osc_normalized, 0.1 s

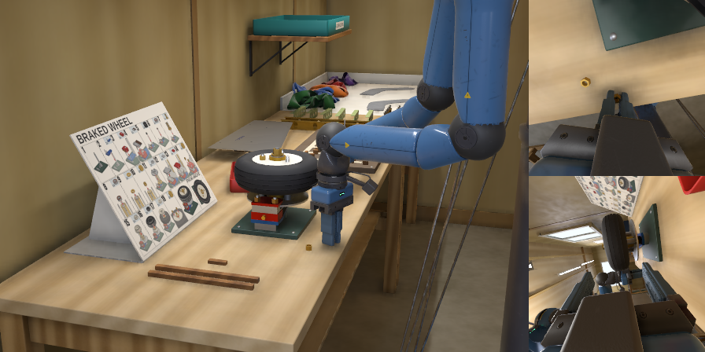R 388 -243 129, 41 91 0, 0 0 -100, 88. L 330 77 16, 0 0 -100, -49 -87 0, 12. Camera 179 1456 556, 21 -94 -28, -98 -21 -1

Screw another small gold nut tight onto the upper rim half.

[0.000, 0.000, 0.000, 0.000, 0.000, 0.000, -0.87, 0.000, 0.000, 0.062, 0.000, 0.000, 0.056, 1.00]
